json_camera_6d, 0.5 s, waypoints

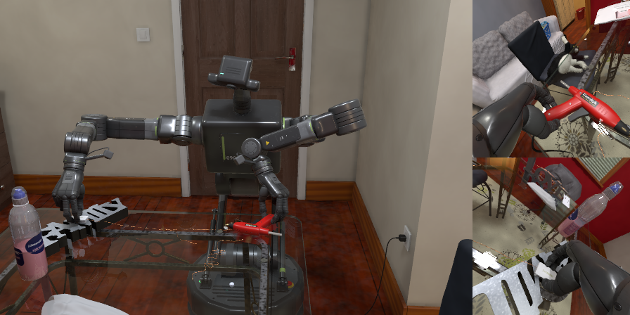R -478 177 1364, 1 94 34, -7 34 -94, 22, tips 14 24 125, 24 61 126, 6 61 126, -11 43 56, -22 42 51. L 104 186 1406, -14 98 16, -78 -21 59, 22, tips 15 -28 124, 24 -64 125, 6 -65 125, -11 -43 56, -22 -42 51. Camera 685, -1 -94 -35
{"right": {"position": [-0.478, 0.177, 1.364], "rotation": [0.997, 0.012, -0.073, -0.073, 0.341, -0.937], "gripper": 0.022, "thumb": [0.014, 0.024, 0.125], "index": [0.024, 0.061, 0.126], "middle": [0.006, 0.061, 0.126], "ring": [-0.011, 0.043, 0.056], "little": [-0.022, 0.042, 0.051]}, "left": {"position": [0.104, 0.186, 1.406], "rotation": [-0.609, 0.043, -0.792, -0.780, -0.209, 0.589], "gripper": 0.022, "thumb": [0.015, -0.028, 0.124], "index": [0.024, -0.064, 0.125], "middle": [0.006, -0.065, 0.125], "ring": [-0.011, -0.043, 0.056], "little": [-0.022, -0.042, 0.051]}}

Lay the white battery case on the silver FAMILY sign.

{"right": {"position": [-0.478, 0.180, 1.365], "rotation": [0.997, 0.012, -0.074, -0.074, 0.341, -0.937], "gripper": 0.007, "thumb": [0.015, 0.039, 0.122], "index": [0.023, 0.054, 0.123], "middle": [0.006, 0.054, 0.123], "ring": [-0.010, 0.043, 0.056], "little": [-0.022, 0.041, 0.051]}, "left": {"position": [0.104, 0.187, 1.406], "rotation": [-0.609, 0.043, -0.792, -0.781, -0.209, 0.589], "gripper": 0.006, "thumb": [0.017, -0.060, 0.111], "index": [0.022, -0.047, 0.119], "middle": [0.006, -0.050, 0.119], "ring": [-0.010, -0.043, 0.056], "little": [-0.022, -0.041, 0.051]}}
